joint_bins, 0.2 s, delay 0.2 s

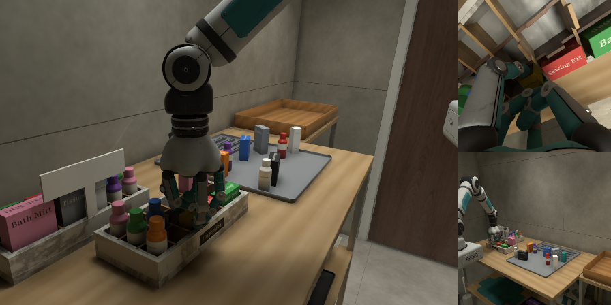R joints -25 48 87 2 47 -148, 596 258 64, -5 1 -100, -99 16 5, 24, tips 0 -25 145, -20 7 92, 10 14 147, -10 14 147, 14 5 119. Torso joints 721. Base. Camera 377 707 354, 32 -89 -32, -94 -35 5

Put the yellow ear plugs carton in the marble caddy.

128 128 128 128 128 128 53 128 128 128 128 128 128 128 128 128 128 128 128 128 128 128 128 128 128 128
